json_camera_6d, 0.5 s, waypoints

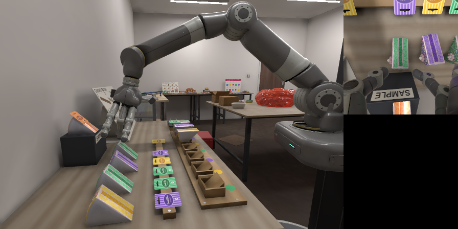R -188 65 651, -19 98 8, 6 10 -99, 52, tips 0 -39 176, 30 118 163, 0 37 178, -30 125 157. Base. Camera 1071, -1 -98 -19
{"arm": {"position": [-0.188, 0.065, 0.651], "rotation": [0.980, 0.184, 0.079, 0.061, 0.098, -0.993], "gripper": 0.052, "thumb": [0.000, -0.039, 0.176], "index": [0.030, 0.118, 0.163], "middle": [0.000, 0.037, 0.178], "ring": [-0.030, 0.125, 0.157]}, "base": [0.000, 0.000, 0.000]}

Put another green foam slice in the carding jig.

{"arm": {"position": [-0.197, 0.071, 0.648], "rotation": [0.968, 0.235, 0.085, 0.066, 0.087, -0.994], "gripper": 0.053, "thumb": [0.000, -0.039, 0.176], "index": [0.030, 0.124, 0.157], "middle": [0.000, 0.037, 0.178], "ring": [-0.030, 0.124, 0.158]}, "base": [0.000, 0.000, 0.000]}
